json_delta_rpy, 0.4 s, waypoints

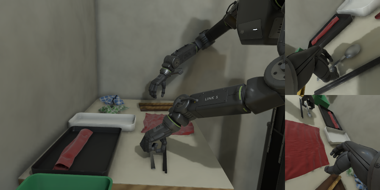R 453 -229 110, -1 -1 -100, 77 64 -1, 37, tips 13 14 105, 18 64 105, 3 64 105, -11 65 102, -23 66 92. L 477 201 8, 4 0 -100, -100 -7 -4, 9, tips 14 -24 91, 15 -55 92, 5 -37 62, -8 -34 56, -18 -33 50. Base. Camera 483 853 373, 5 -97 -24, -100 -6 2

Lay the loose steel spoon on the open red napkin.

{"right": {"position": {"x": 0.1, "y": 0.0, "z": -0.1}, "thumb": {"thumb_x": -0.4, "thumb_y": -0.1, "thumb_z": -0.8}, "index": {"index_x": 0.0, "index_y": 0.1, "index_z": 0.0}, "middle": {"middle_x": 0.0, "middle_y": 0.6, "middle_z": 0.0}, "ring": {"ring_x": 0.0, "ring_y": -0.2, "ring_z": 0.0}, "little": {"little_x": 0.1, "little_y": -0.2, "little_z": 0.0}}, "left": {"position": {"x": 1.7, "y": -5.9, "z": -9.3}, "rotation": {"roll": -0.2, "pitch": -0.1, "yaw": 0.4}, "grip": 0.12, "thumb": {"thumb_x": -0.1, "thumb_y": -0.1, "thumb_z": 0.1}, "index": {"index_x": 0.0, "index_y": -0.1, "index_z": 0.0}, "middle": {"middle_x": -0.1, "middle_y": 0.1, "middle_z": -0.4}, "ring": {"ring_x": -0.1, "ring_y": -0.4, "ring_z": -0.6}, "little": {"little_x": 0.9, "little_y": 0.1, "little_z": -0.3}}, "base": {"forward": 0.1, "left": 0.1, "turn_left": 0.0}}
